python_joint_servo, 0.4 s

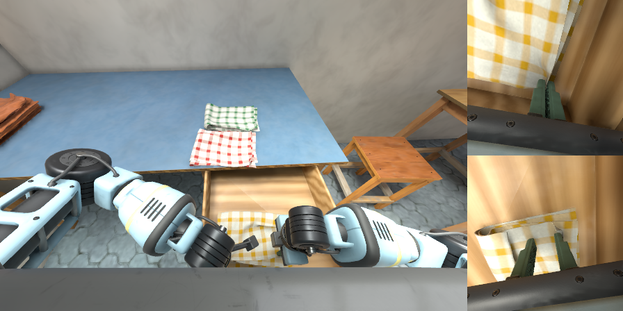R joints 65 42 -74 135 -134 97 171, 286 -142 699, -1 5 -100, -100 -4 1, 30. L joints 100 16 -111 131 57 -82 33, 249 34 710, 1 -4 -100, -100 -5 0, 3. Torso joints 357. Base. Head 0 52. Camera 207 0 1251, 62 0 -78, 0 -100 0
right.servo_j([1.140, 0.735, -1.288, 2.365, -2.332, 1.700, 2.989])
right.gripper.move(0.030)
left.servo_j([1.753, 0.285, -1.932, 2.284, 0.987, -1.436, 0.574])
left.gripper.move(0.003)
torso.move(0.357)
base.move(0.000, 0.000, 0.000)
head.move(-0.001, 0.902)

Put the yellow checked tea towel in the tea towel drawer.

right.servo_j([1.104, 0.754, -1.309, 2.371, -2.377, 1.675, 2.987])
left.gripper.move(0.006)
head.move(-0.003, 0.900)
